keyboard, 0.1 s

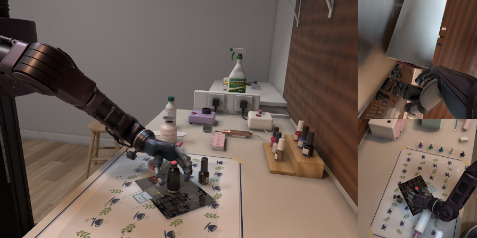R -3 327 584, 27 53 -80, 96 -7 27, 50, tips 13 8 105, 18 70 105, 4 71 105, -11 71 102, -23 73 92. Camera 1109, 1 28 96, 100 -3 0

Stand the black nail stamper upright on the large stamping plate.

> a2 r7 w6 x1
